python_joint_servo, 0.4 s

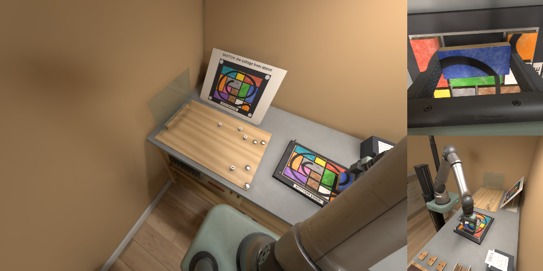R joints 7 31 -24 112 18 41 53, 467 -205 77, 0 0 -100, -100 7 0, 89. Torso joints 510. Base. Camera -7 187 690, 49 30 -82, 53 -85 0
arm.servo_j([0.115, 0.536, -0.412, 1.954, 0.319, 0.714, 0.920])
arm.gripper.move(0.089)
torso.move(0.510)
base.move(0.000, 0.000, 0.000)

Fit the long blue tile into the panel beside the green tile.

arm.servo_j([0.125, 0.557, -0.412, 1.950, 0.333, 0.695, 0.925])
arm.gripper.move(0.077)
